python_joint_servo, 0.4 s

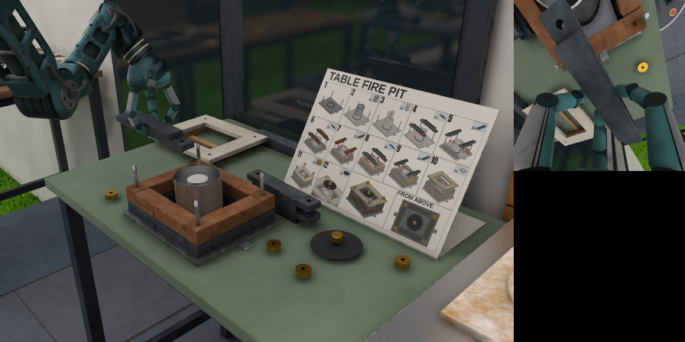R joints -25 24 90 -44 -106 -104, 511 115 170, 7 0 -100, -41 91 -3, 40, tips 0 -24 151, 31 18 153, -21 12 150. Torso joints 833. Base. Camera -245 -785 603, 70 56 -44, 62 -79 -2
arm.servo_j([-0.434, 0.426, 1.579, -0.763, -1.852, -1.814])
arm.gripper.move(0.040)
arm.move_thumb(0.000, -0.024, 0.151)
arm.move_index(0.031, 0.018, 0.153)
arm.move_middle(-0.021, 0.012, 0.150)
torso.move(0.833)
base.move(0.000, 0.000, 0.000)

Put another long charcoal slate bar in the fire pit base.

arm.servo_j([-0.399, 0.373, 1.675, -0.762, -1.863, -1.870])
arm.gripper.move(0.025)
arm.move_thumb(0.000, -0.019, 0.148)
arm.move_index(0.011, 0.007, 0.145)
arm.move_middle(-0.010, 0.011, 0.146)
